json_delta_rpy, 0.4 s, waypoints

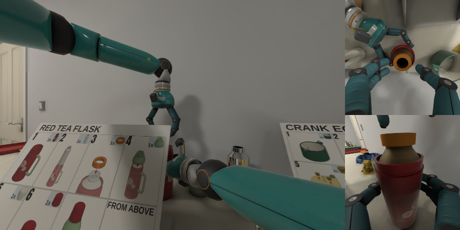R 480 366 117, 31 93 -20, 95 -31 1, 70, tips 0 -47 145, 12 40 146, -12 40 146. L 478 369 229, 0 -1 -100, -34 94 -1, 55, tips 0 37 145, 12 -35 147, -12 -36 146. Base. Head 41 0. Camera 176 59 291, 75 66 0, 66 -75 0

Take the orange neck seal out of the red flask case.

{"right": {"position": {"x": 0.2, "y": -0.1, "z": -1.9}, "rotation": {"roll": -0.2, "pitch": 0.1, "yaw": 0.0}, "grip": 0.44, "thumb": {"thumb_x": 0.0, "thumb_y": 30.8, "thumb_z": -4.4}, "index": {"index_x": 0.0, "index_y": -24.5, "index_z": -4.7}, "middle": {"middle_x": 0.0, "middle_y": -25.2, "middle_z": -5.5}}, "left": {"position": {"x": -1.3, "y": 1.0, "z": -24.3}, "rotation": {"roll": 0.1, "pitch": 0.2, "yaw": 0.1}, "grip": 0.34, "thumb": {"thumb_x": 0.0, "thumb_y": -8.8, "thumb_z": -1.0}, "index": {"index_x": 0.0, "index_y": 7.2, "index_z": -0.6}, "middle": {"middle_x": 0.0, "middle_y": 7.1, "middle_z": -0.5}}, "base": {"forward": -0.2, "left": 0.0, "turn_left": 0.0}, "head": {"pan": 0.0, "tilt": -0.1}}
